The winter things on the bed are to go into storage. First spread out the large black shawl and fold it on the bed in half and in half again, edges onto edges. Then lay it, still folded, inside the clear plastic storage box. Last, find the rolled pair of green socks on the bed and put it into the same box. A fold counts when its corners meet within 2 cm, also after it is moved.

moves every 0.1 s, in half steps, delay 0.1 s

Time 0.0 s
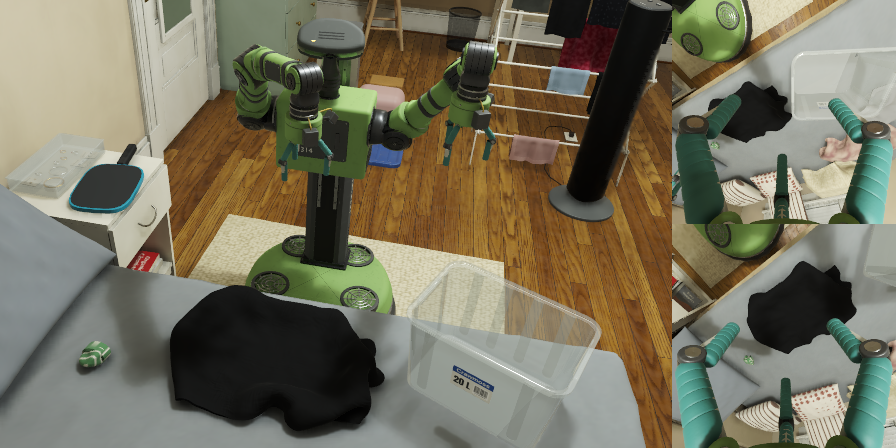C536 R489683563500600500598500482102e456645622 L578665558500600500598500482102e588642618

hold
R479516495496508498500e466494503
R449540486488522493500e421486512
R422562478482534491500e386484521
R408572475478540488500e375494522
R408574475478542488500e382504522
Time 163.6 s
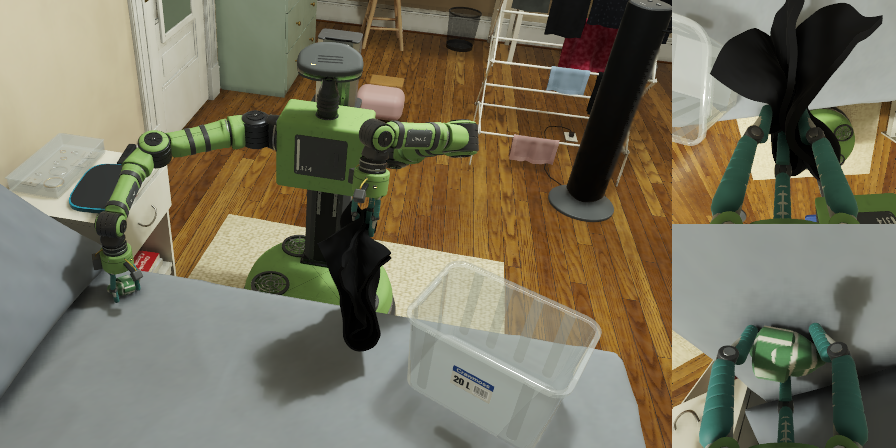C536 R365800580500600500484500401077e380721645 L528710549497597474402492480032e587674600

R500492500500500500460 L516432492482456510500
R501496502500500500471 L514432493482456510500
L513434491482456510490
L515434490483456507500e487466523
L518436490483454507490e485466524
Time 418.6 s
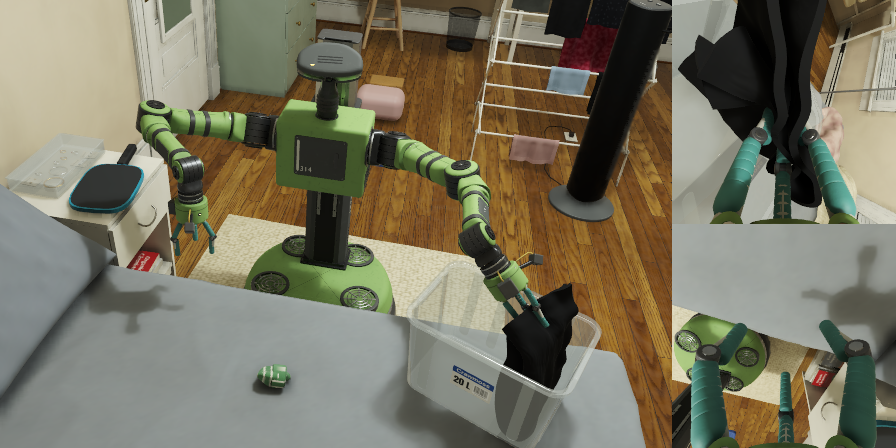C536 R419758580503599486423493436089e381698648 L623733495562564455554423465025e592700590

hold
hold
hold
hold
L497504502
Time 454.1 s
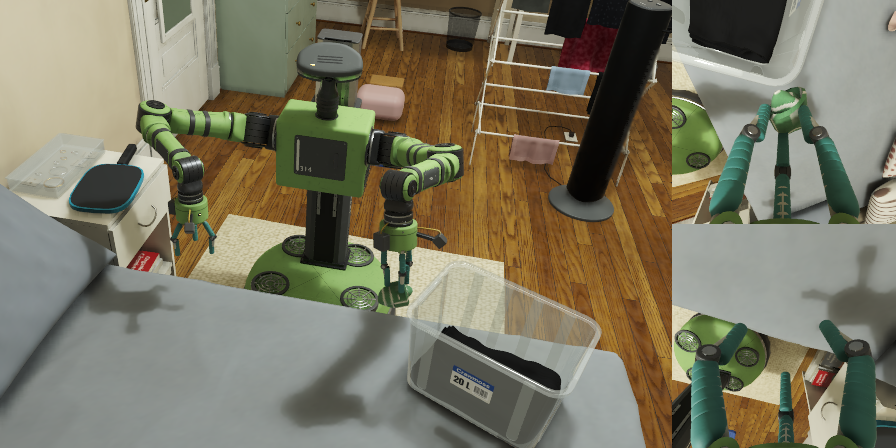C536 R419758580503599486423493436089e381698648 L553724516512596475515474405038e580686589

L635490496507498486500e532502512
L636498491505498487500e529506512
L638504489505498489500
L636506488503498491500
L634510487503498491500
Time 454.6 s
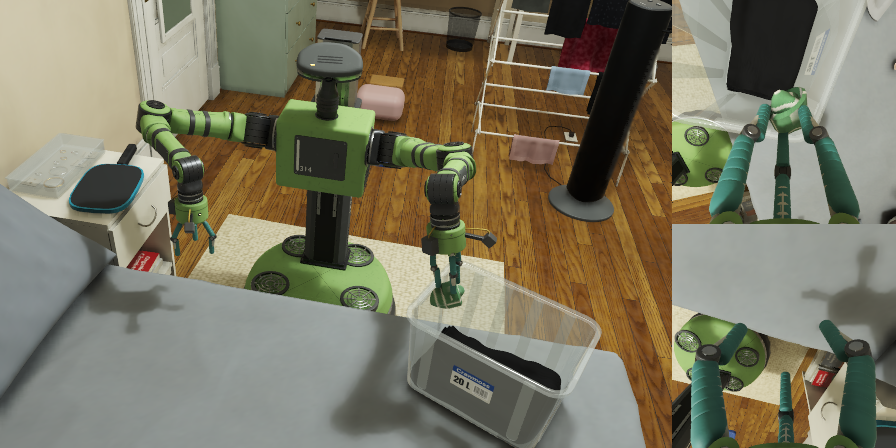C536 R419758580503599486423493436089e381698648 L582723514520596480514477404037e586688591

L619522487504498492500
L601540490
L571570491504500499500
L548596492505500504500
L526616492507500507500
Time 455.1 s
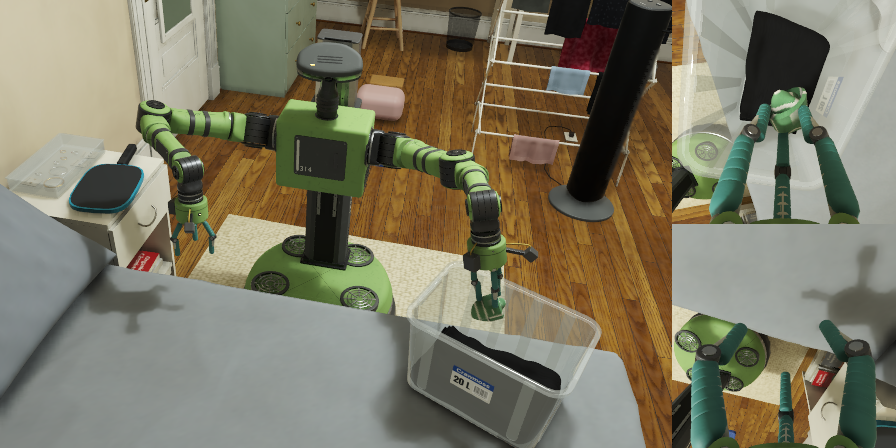C536 R419758580503599486423493436089e381698648 L602733512522596483514480403037e588694590

L514626493507500507500e510554491
L506624494506500508500e509552492
L505616497504500507500
L503602498
L503594498
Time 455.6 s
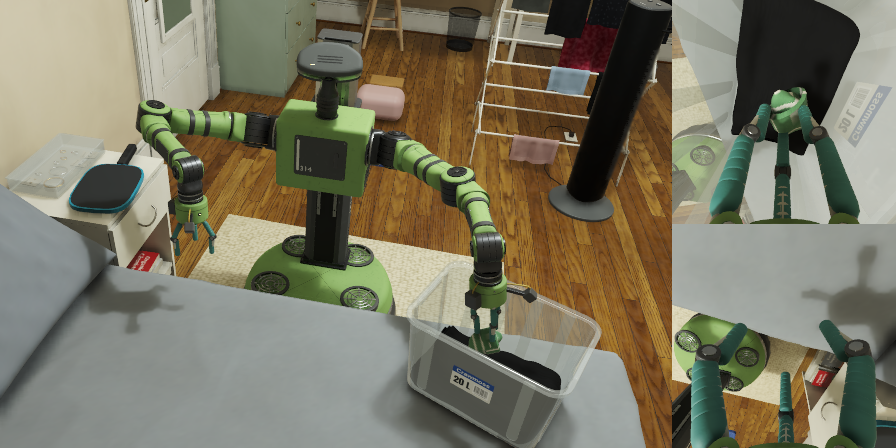C536 R419758580503599486423493436089e381698648 L604759511517598488515485402037e590706588

L503586498
L502584496
L502580496
L502576496
L503562498
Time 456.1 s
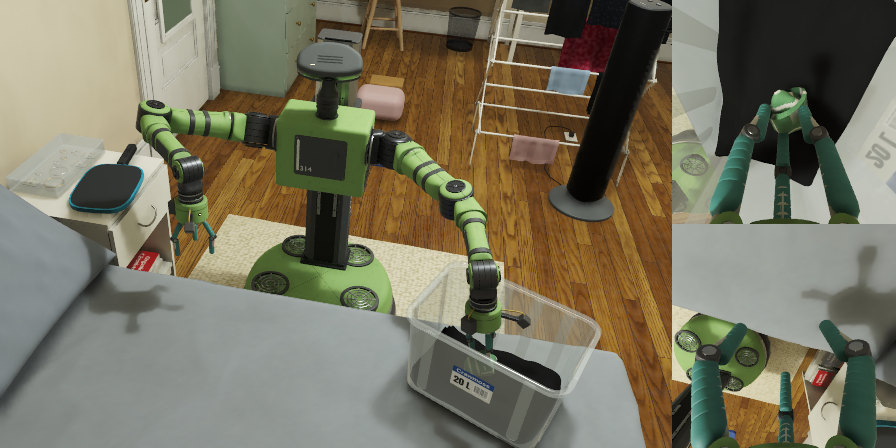C536 R419758580503599486423493436089e381698648 L605777510517598488515485402037e589715587

L502544499
L500524500
L500512500
L500510500
hold
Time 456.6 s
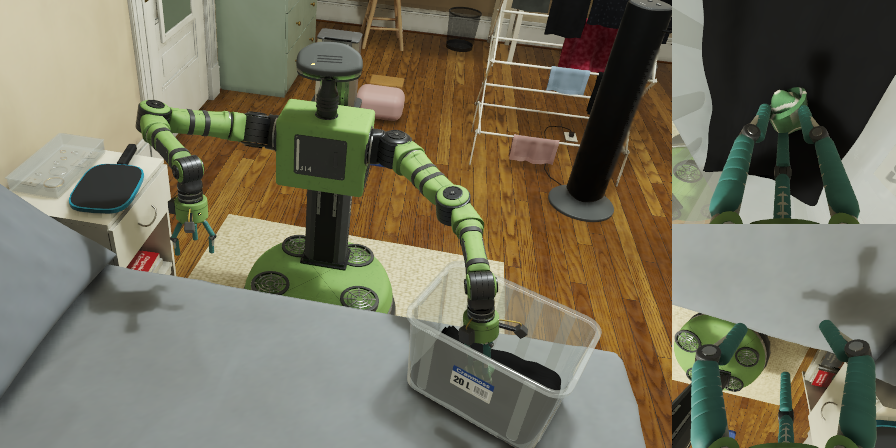C536 R419758580503599486423493436089e381698648 L605782510517598487515485402037e589718587

hold
L500506500500500500518
L500504500501500502540
L500502500501500502538
L498490501
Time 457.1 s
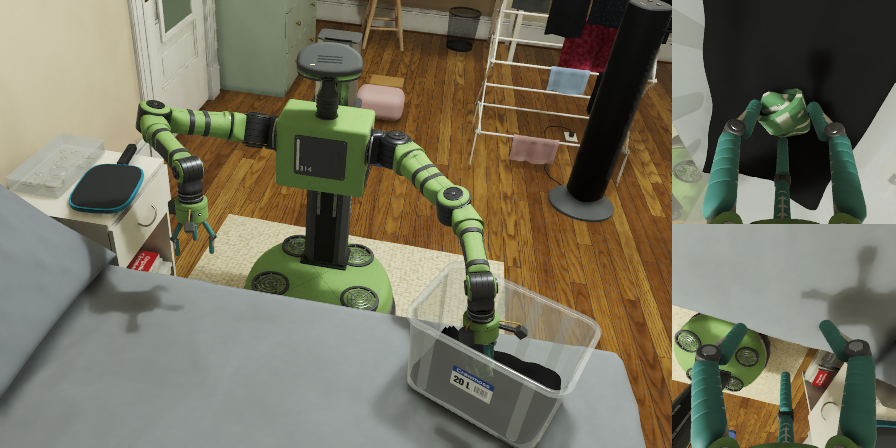C536 R419758580503599486423493436089e381698648 L605783510517598488515485402079e589718587

L493458507500492500500
L487426513501482502500e517452510
L484418523503470501500
L481428529506464498500
L481454537509460496500
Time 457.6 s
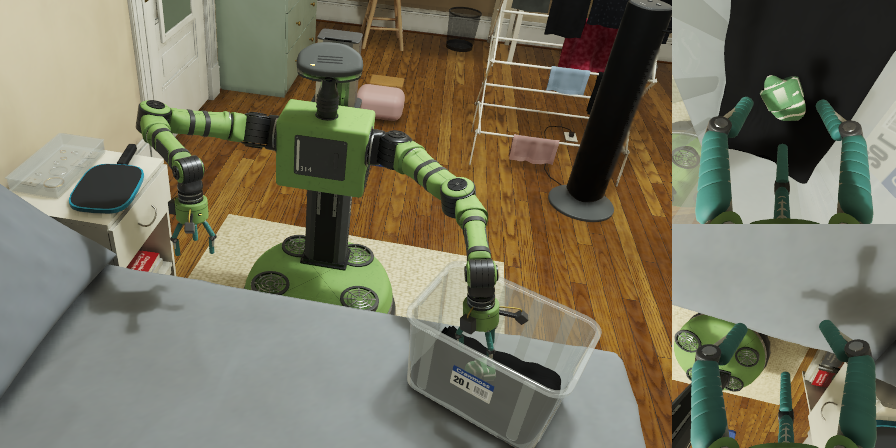C536 R419758580503599486423493436089e381698648 L602770513518598491529486405080e592710588

L484470540510458493500
L485480542512458492500
L486482543512456492500
L483482543512456492500
L481484544512456492500
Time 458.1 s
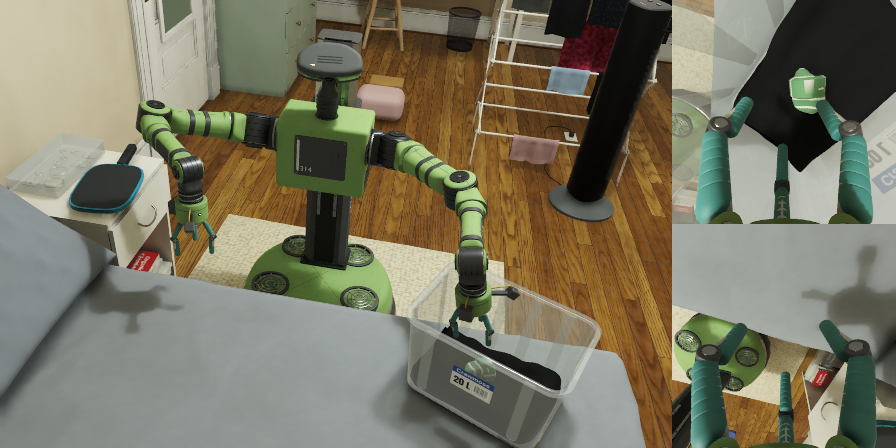C536 R419758580503599486423493436089e381698648 L599765522524597505556490418080e592707589

L483484543512458492500
L485484539512462492500
L487488531509468496500
L491492523508478497500
L495496513503486498500
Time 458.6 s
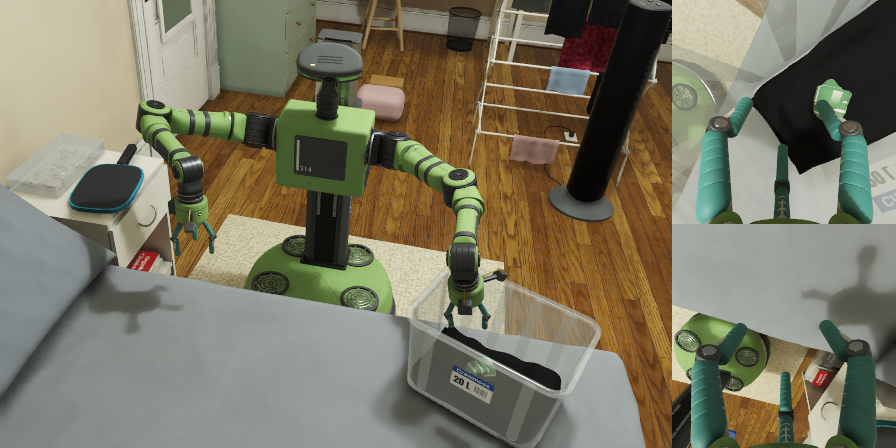C536 R419758580503599486423493436089e381698648 L596762530525595519576493435080e591706589

hold
hold
hold
L496454493492502506504e508474509
L490410485482502510508e515450522
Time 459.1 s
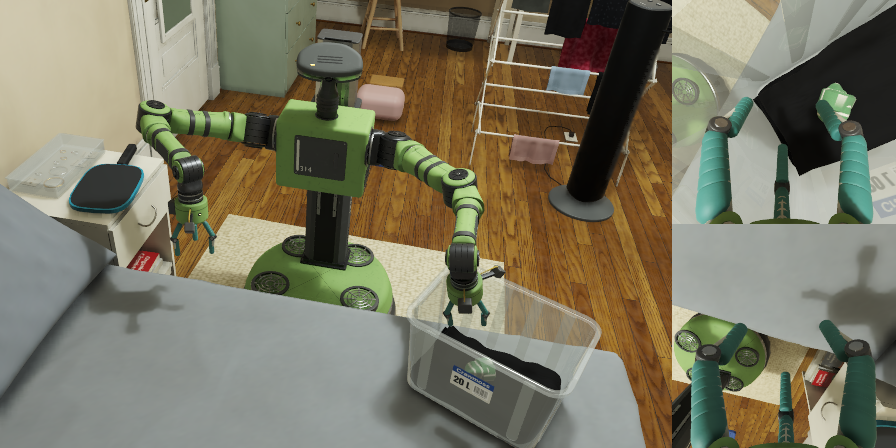C536 R419758580503599486423493436089e381698648 L596761530525595519577492437082e591705589

L487372480475502512500
L482366483472502512503
L469380487475502512500
L451398495476502511500
L423424508483502511500
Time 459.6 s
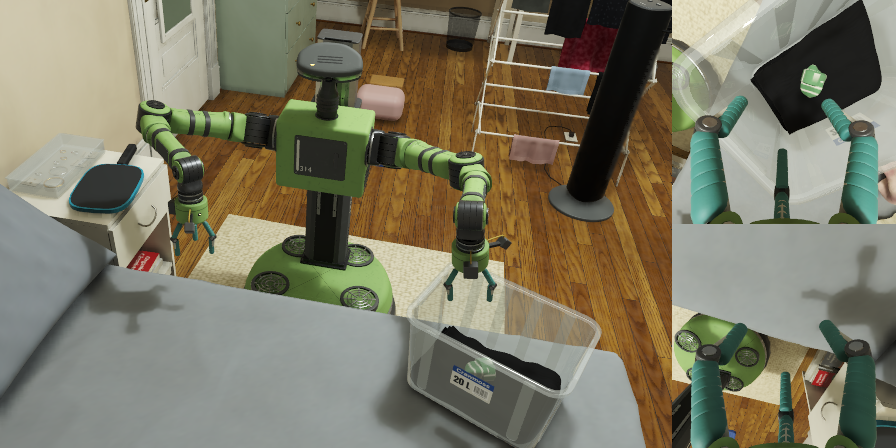C536 R419758580503599486423493436089e381698648 L590735527516599500577487438091e595693594

L398446520487502509505e506470516
L381462527490502509500e499474510
L370472532491500511500e493478504
L368474533492500510500e484482498
L366476534493500512504e477480494
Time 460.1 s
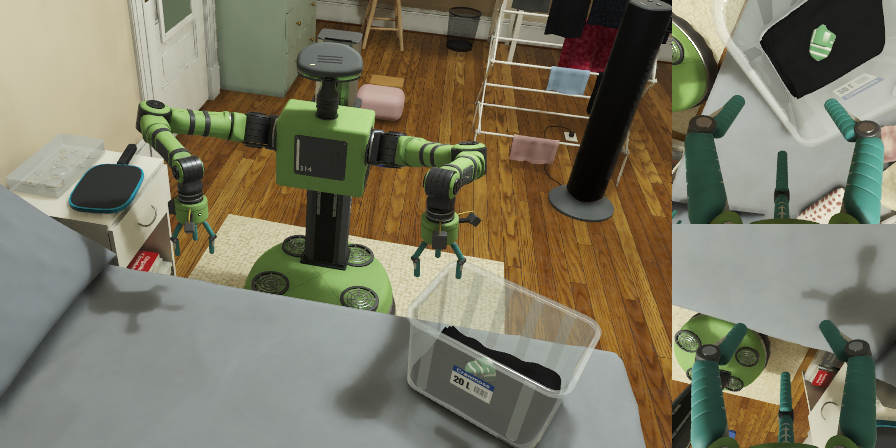C536 R419758580503599486423493436089e381698648 L566725533509599491578487438096e594688596

L373476533492502510500
L380478530494502509500
L403482524496502508500
L427486518497500507500
L461494510
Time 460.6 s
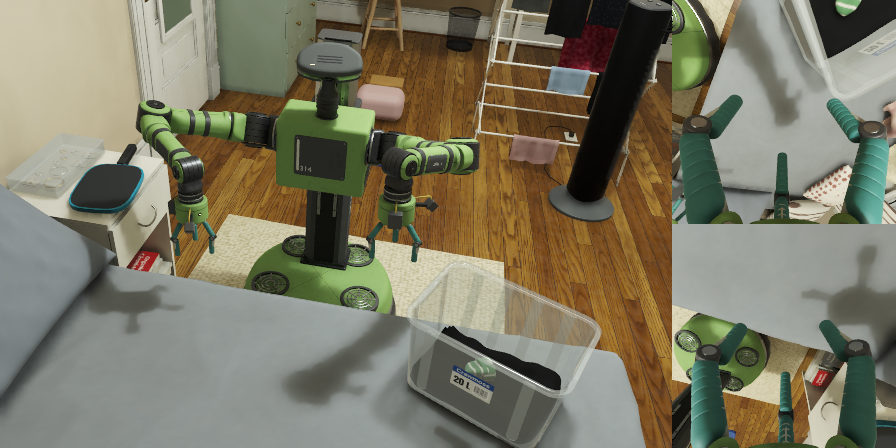C536 R419758580503599486423493436089e381698648 L543721539504599487578489438100e588684594

hold
hold
L500500500
hold
hold
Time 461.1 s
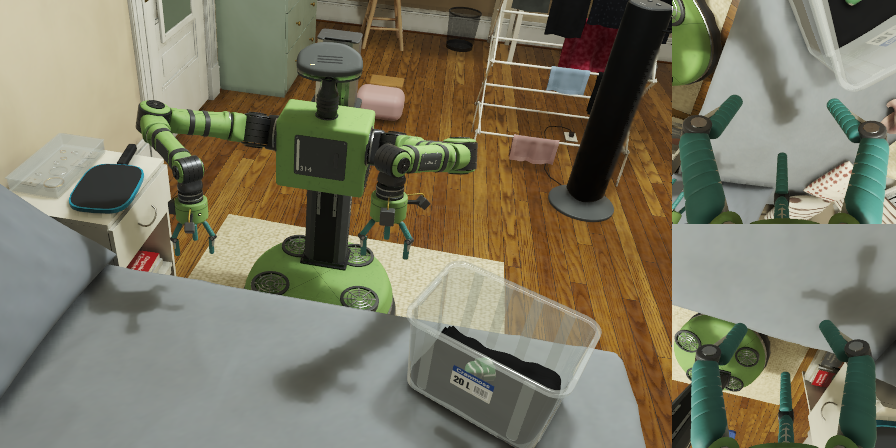C536 R419758580503599486423493436089e381698648 L541720540503599487578490439100e588684594

L500500500
hold
hold
hold
hold
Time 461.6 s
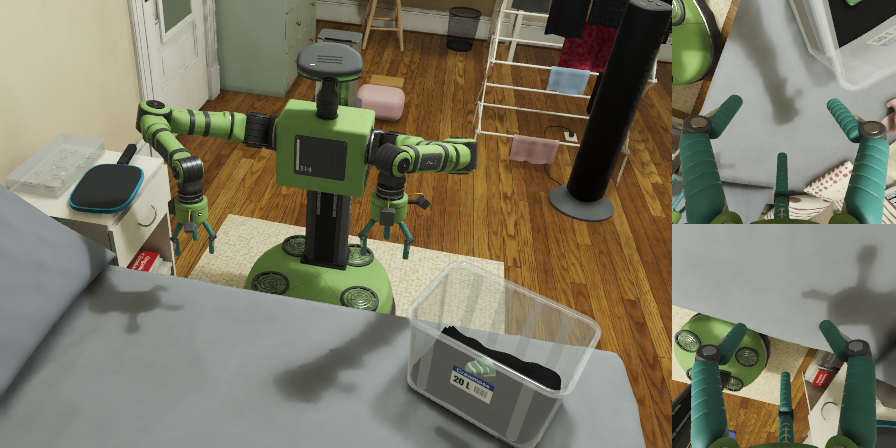C536 R419758580503599486423493436089e381698648 L541720540503599487578490439100e588684594

hold
hold
hold
hold
hold
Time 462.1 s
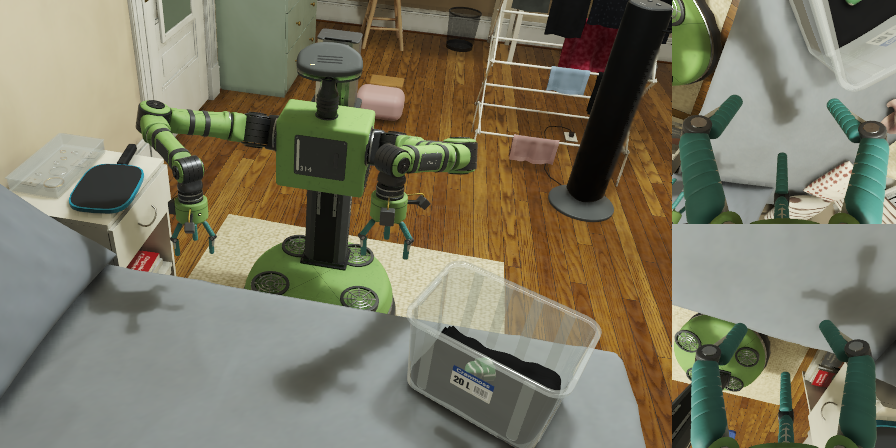C536 R419758580503599486423493436089e381698648 L541720540503599487578490439100e588684594

hold
hold
hold
hold
hold
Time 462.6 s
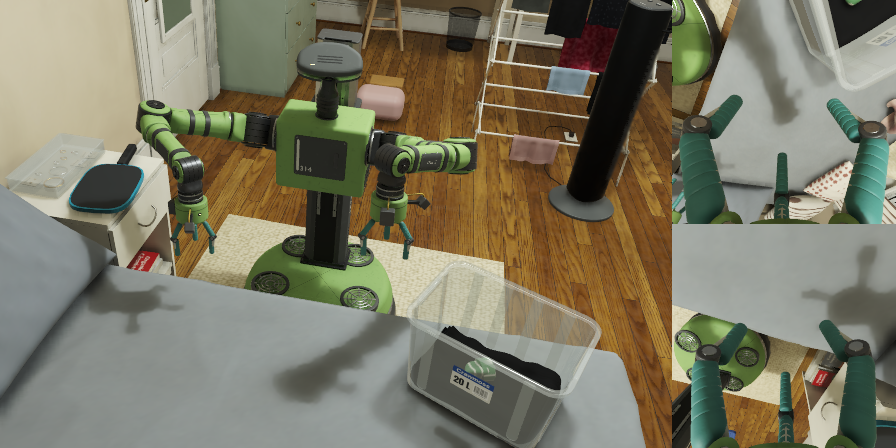C536 R419758580503599486423493436089e381698648 L541720540503599487578490439100e588684594

done
